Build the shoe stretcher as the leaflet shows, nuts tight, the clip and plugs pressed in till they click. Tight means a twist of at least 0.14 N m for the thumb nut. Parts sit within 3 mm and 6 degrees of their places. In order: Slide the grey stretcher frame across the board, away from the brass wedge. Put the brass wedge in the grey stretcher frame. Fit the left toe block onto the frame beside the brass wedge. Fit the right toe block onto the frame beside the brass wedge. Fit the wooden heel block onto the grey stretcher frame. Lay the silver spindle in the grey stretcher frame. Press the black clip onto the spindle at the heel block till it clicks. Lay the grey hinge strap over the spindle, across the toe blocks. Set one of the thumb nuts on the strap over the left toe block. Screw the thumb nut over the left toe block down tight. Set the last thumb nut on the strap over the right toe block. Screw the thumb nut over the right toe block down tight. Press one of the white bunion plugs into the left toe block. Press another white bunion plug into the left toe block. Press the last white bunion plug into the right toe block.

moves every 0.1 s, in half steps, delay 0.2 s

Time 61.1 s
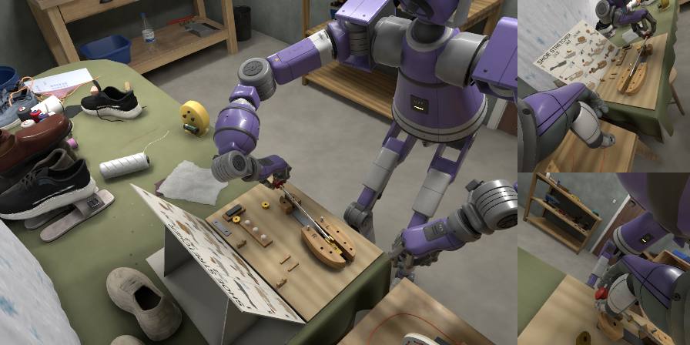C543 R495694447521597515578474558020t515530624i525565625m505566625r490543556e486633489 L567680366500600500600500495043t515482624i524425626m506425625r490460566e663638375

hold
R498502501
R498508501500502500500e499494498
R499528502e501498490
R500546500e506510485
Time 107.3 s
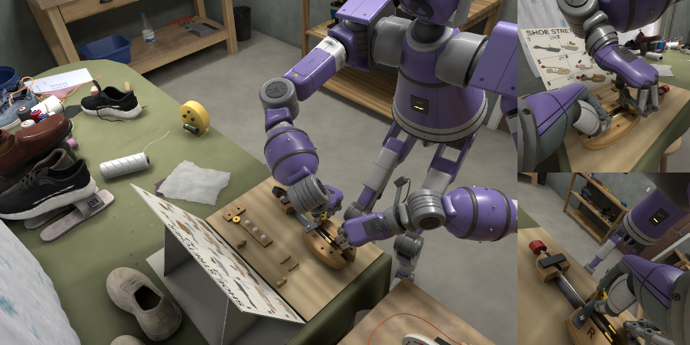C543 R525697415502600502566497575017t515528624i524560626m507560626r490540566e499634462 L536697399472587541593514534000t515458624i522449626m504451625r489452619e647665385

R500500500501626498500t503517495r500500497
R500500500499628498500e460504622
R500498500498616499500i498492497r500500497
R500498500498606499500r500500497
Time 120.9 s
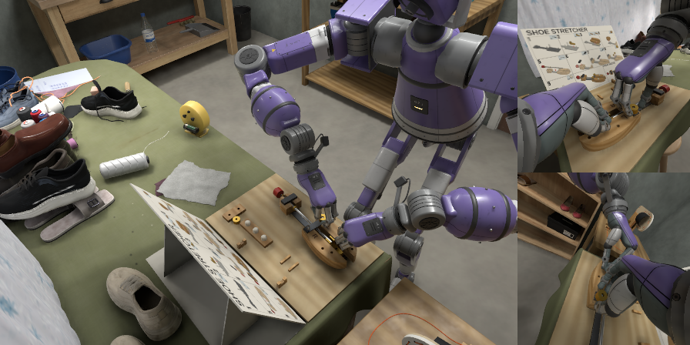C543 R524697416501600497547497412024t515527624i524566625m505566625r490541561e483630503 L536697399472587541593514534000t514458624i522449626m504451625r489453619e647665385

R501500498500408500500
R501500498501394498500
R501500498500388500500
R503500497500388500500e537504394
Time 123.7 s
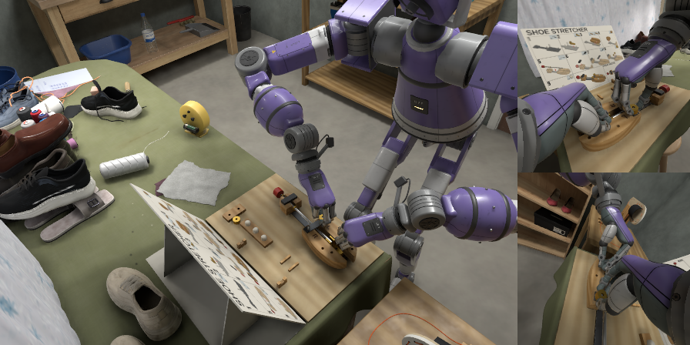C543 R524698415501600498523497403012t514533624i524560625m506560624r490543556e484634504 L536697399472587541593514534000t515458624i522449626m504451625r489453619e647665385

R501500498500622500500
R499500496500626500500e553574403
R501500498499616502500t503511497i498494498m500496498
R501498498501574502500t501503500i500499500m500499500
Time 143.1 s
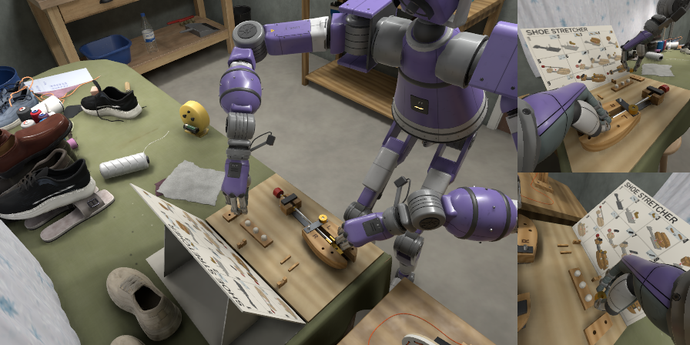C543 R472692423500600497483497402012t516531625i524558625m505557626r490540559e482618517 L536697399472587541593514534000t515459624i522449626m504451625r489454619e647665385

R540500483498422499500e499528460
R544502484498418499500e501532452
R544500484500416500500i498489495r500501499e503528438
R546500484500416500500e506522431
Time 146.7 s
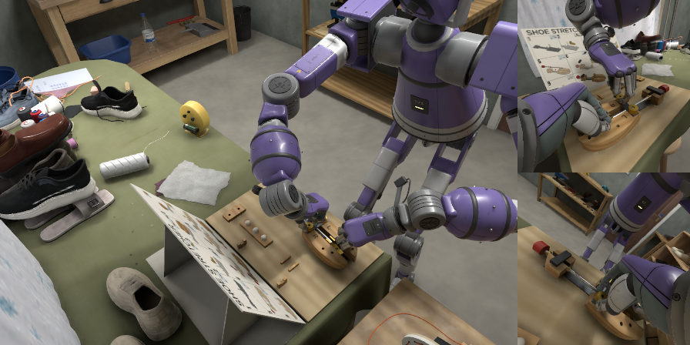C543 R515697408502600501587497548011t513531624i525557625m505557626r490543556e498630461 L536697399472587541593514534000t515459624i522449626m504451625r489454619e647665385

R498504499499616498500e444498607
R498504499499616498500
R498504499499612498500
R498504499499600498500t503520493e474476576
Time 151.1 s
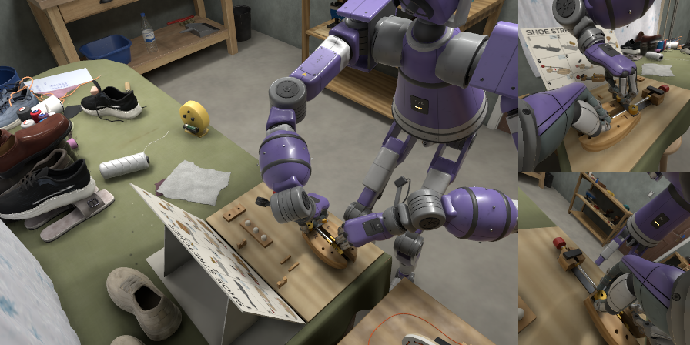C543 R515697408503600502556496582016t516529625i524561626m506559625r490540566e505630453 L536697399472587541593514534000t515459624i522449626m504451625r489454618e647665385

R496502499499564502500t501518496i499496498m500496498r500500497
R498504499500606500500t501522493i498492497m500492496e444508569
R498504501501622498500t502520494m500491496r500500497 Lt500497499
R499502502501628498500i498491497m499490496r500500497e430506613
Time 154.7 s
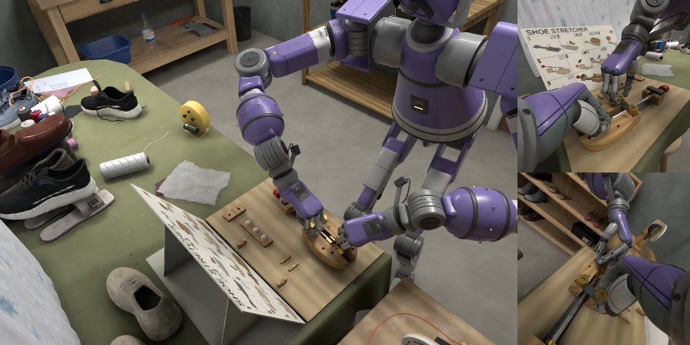C543 R514697408502600497572497431025t515527625i523566626m506567625r490540566e484630495 L536697399472587541593514534000t515458624i522449626m504450625r489454618e647665385

R501500496500386500500
R501500498502384501500e550498385
R501502498502386501500
R501500498501386502500
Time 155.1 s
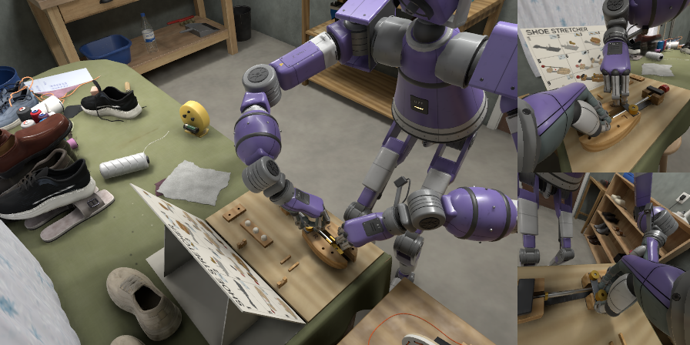C543 R515697408504600499600496509025t515527625i523566626m506567625r490540566e492633473 L536697399472587541593514534000t515458624i522449626m504450625r489454618e647665385

R501502498501386502500e565486413
R499500498501396502500
R498500499501434502500
hold
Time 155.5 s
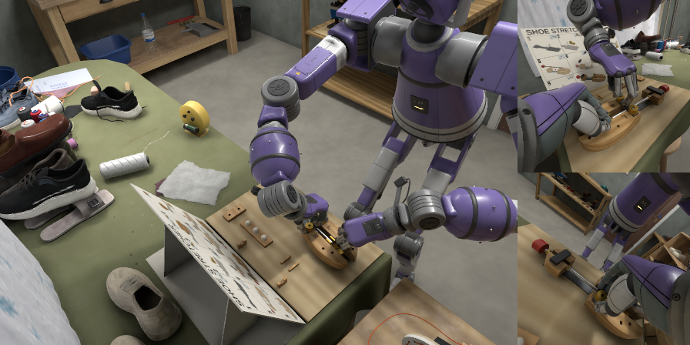C543 R515697408504600501571496571025t515527625i523566626m506567625r490540566e501632458 L536697399472587541593514534000t515458624i522449626m504450625r489454618e647665385

hold
hold
R501504498501498502500t500505500i500496500m500496500
R501506496501498504500t500506500i500495500m500495500
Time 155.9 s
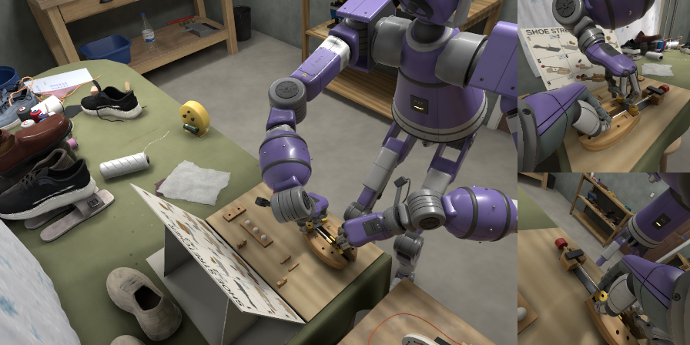C543 R515697408503600502556497583025t515527625i523566626m506567625r490540566e505631453 L536697399472587541593514534000t515458624i522449626m504450625r489454618e647665385

Rt500506500i500494500m500494500
Rt500501500i500494500m500494500
Ri500499500m500494500
R500502500500508500500t500509497i500496498m500497498
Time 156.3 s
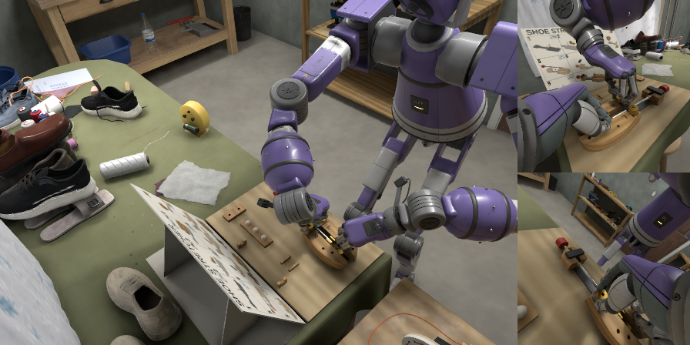C543 R515697408501600503555497583016t515531625i524562626m506562626r490540566e506631452 L536697399472587541593514534000t515458624i522449626m504450625r489454618e647665385

R500502500500550500500t501517495i499494498m500495497r500500497
R498502499498596499500t502523492i498491496m499492495e449508560
R498502501498620499500t502521493i498491497r500500497
R500500500498624499500r500500497e429506606 Lt500497499
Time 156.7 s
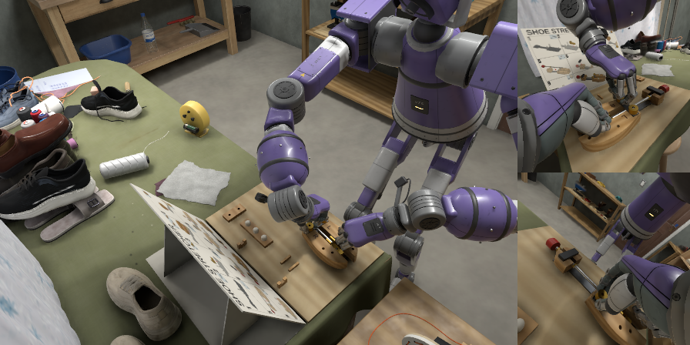C543 R515698408501600502573498568014t515531625i524560625m507561626r490540564e504631454 L536697398472587541593514534000t515458624i522449626m504450625r489454618e647665385

R500500500499626498500m500491496
R500500500497626497500t504520493r500500497e443498623
R500500500497618497500
R501500498498608499500r500501497e470476589
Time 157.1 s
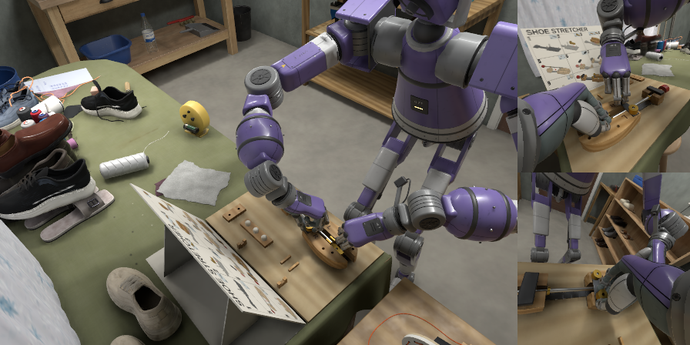C543 R515698408502600500599498487013t514533624i524560625m506561625r490540561e491633475 L536697398472587541593514534000t514458624i522449626m504450625r489454618e647665385

R501500498498594499500e478462560
R501500498498578499500
R501500498499570498500i498491497r500501498
R502500499499566498500e498508529
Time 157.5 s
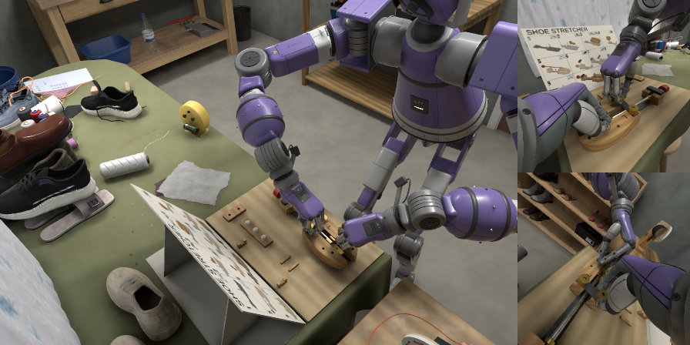C543 R515698408500600498565498424013t514533624i524560625m506561625r490541557e484628493 L536697399472587541593514534000t514458624i522449626m504450625r489454618e647665385

R504500499499570498500e506554535 Lt501497499
R502500499498580499500e514578531
R501500496500586500500
R499500496499598502500t506519494m500490496r500501500
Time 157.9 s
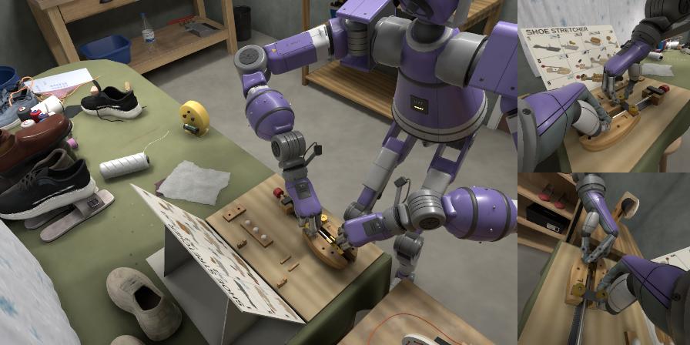C543 R515698408500600497522497402013t513533624i524560625m506561625r490542556e483629500 L536697398472587541593514534000t515458624i522449626m504450625r489455618e647665385

R499500496499616502500
R499498496498626501500e542568427
R499498496498626501500t506518494i498492497m499492496
R499498498498596501500t506508498i499497499m500496498
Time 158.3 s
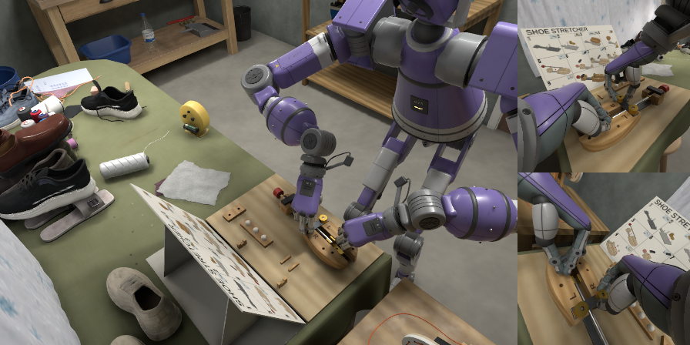C543 R515698408498600497452497412013t511532624i524560625m506561625r490543556e487643498 L536697398472587541593514534000t515458624i522449626m504450625r489454618e647665385

R502498499500550500500t507499501i500501500m500501500e525520457
R502496499502488501500t508497501i500501500m500503501
R501496498502430501500t505496501i500502500m500504501
R499498502502396501500t503498500i500502500m500503500e454448580
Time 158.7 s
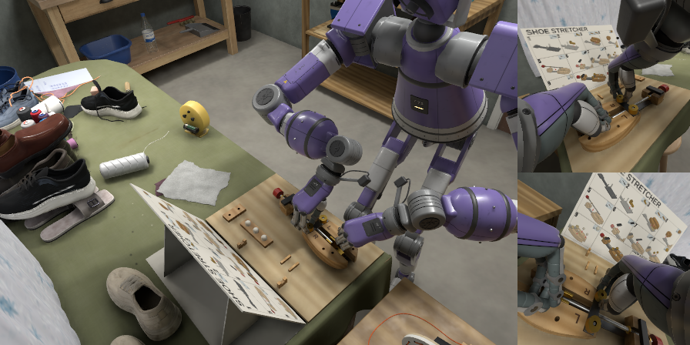C543 R515697408496600497414495449014t509532624i524561625m506561625r490543556e495653485 L536697398472587541593514534000t515458624i522449626m504450625r489455618e647665385

R499500502502388501500t502497500i500504500m500504500
R498502501504392499500i500504500r500498504
R498504501502398499500t501498500r500497506e473436534
R496502501501404498500t501499500r500498507
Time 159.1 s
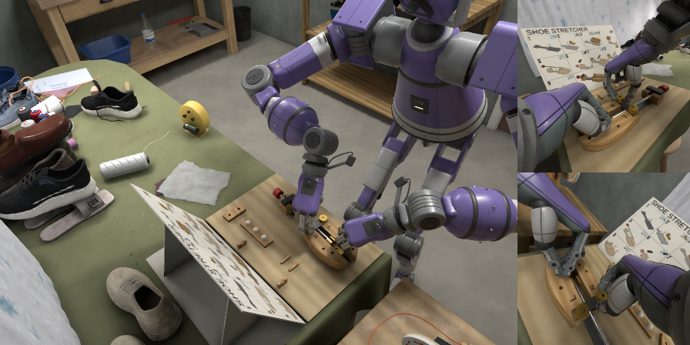C543 R515697408497600497468496406022t513528624i524564625m506565625r490543556e488644497 L536697398472587541593514534000t515458624i522449626m504450625r489454618e647665385

R494500498501418498500r500499506
R494500498501426498500t501500500r500500504
R497500497502428499500
R497500497502428501500r500500501e502492463
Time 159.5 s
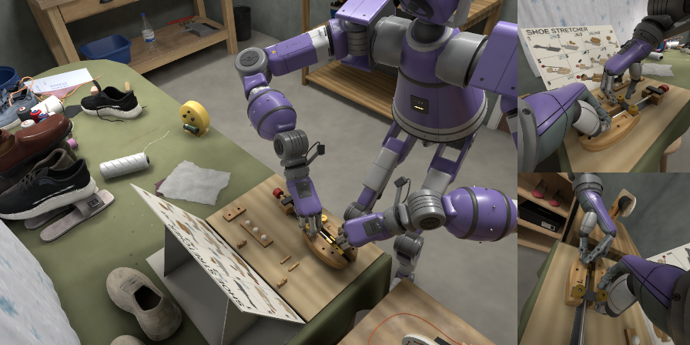C543 R515697408499600497531497405024t514527624i524566625m506566625r490540564e483632501 L536697398472587541593514534000t515458624i522449626m504450625r489454618e647665385

R499500498500424500500r500500501
R499500498501416498500
R501500498502404499500e522518425
R501500498502392501500
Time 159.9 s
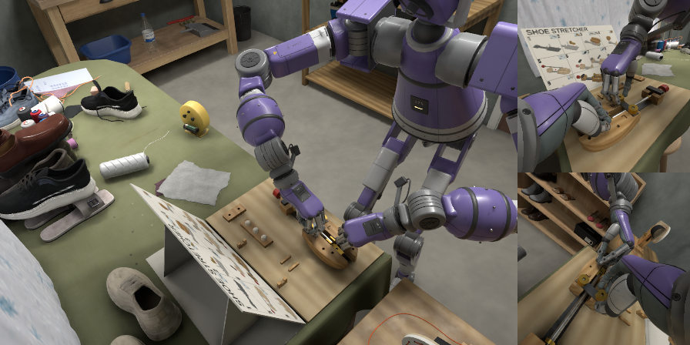C543 R514697408501600498575498434024t515527624i524566625m506566625r490540566e484630494 L536697398472587541593514534000t515458624i522449626m504450625r489454618e647665385

R501500498500386500500
R501502498502386499500e553498388
R501502498502386501500
R499500496501386502500t500505500i500496500m500495500
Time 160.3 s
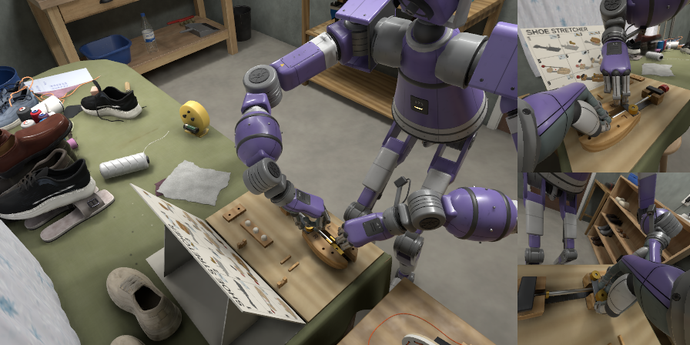C543 R515697408503600499600497503024t515527624i524566625m506566625r490540566e490633477 L536697398472587541593514534000t515458624i522449626m504450625r489454618e647665385

R501502498503386503500i500495500e568486409
R500500500503404503500t500505500i500495500m500495500
R500502500501444502500t500499500i500495500m500495500
R498506501501480502500t500499500i500499500m500495500 Lt501496499
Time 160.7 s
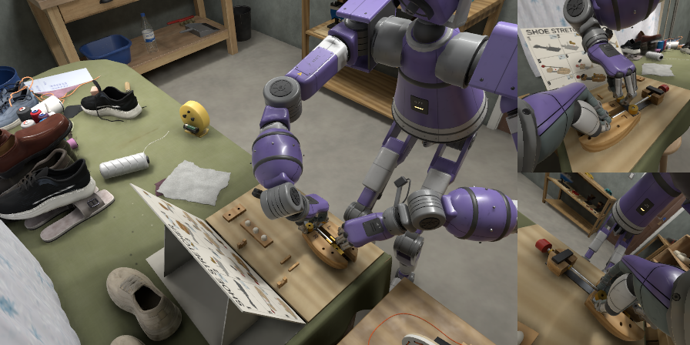C543 R515697408503600502568497573018t515530625i524563625m506562625r490540566e502631456 L536697398472587541593514534000t515458624i522449626m504450625r489454618e647665385

Rm500495500
R498502499499518502500t500506499i499497499m500499499
R498502499499564502500t501513496i499494498m500496497r500500498 Lt501497499
R496502499499606502500t502519494i498491497m500493496r500500497e444510571
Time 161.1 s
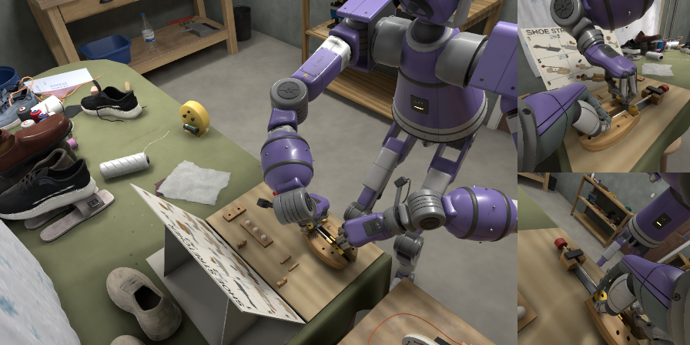C543 R515697408502600503556497583016t515528625i524561626m506558626r490540566e506631452 L536697398472587541593514534000t515458624i522449626m504450625r489454618e647665385

R498502501498626499500t503520494i498490497m500491496
R498502501498628499500r500500497e428506619
R498502501498628499500m499491496r500500497
R498500501498624499500t504518494e448496620
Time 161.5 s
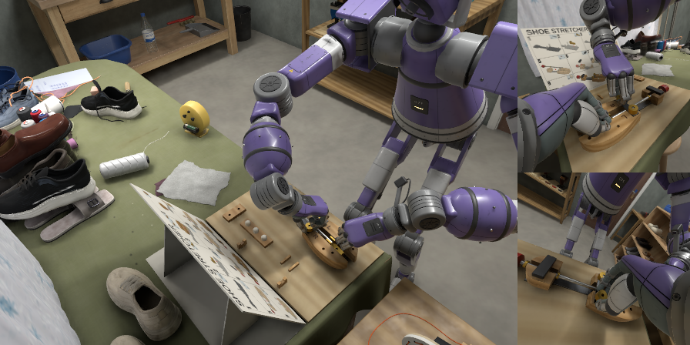C543 R515697408502600501597498525013t514531624i524560625m507559625r490540563e496633465 L536697398472587541593514534000t515458624i522449626m504450625r489454618e647665385

R499500502499614498500r500500497
R499502502498606499500e470466581
R499502502498594499500
R499500502496576499500r500501498
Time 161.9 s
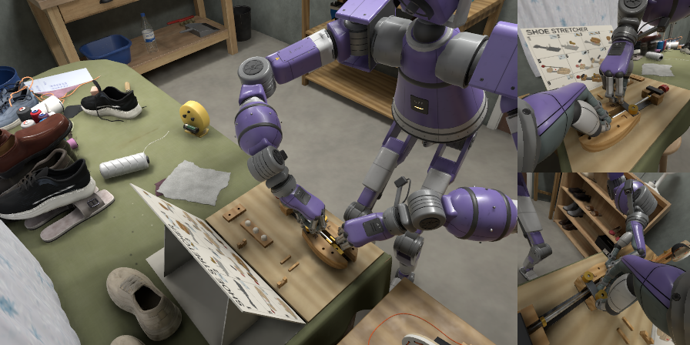C543 R515698408501600499583498444013t514532624i524560626m506559625r490540560e486632487 L536697398472587541593514534000t515458624i522449626m504450625r489454618e647665385

R501502502498568499500e493486531
R502502501498566499500e499518531
R504502501498572499500i498489496r500501498e509560534
R502502501498580499500
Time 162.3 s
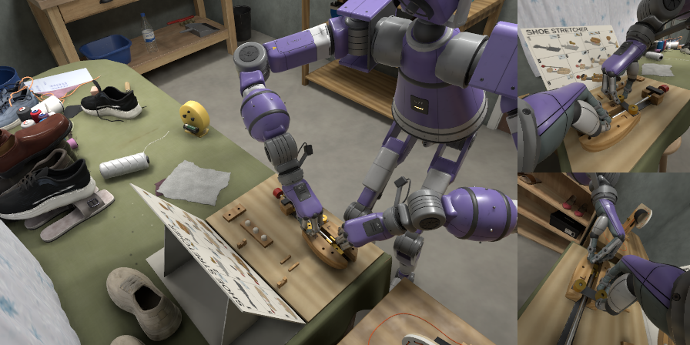C543 R515698408500600497537498407013t515532624i524560626m506559625r490541557e483627498 L536697398472587541593514534000t515458624i522449626m504450625r489454618e647665385

R500500500500588500500
R501500498499602502500
R501500498498618501500
R501500498496626501500e543568423
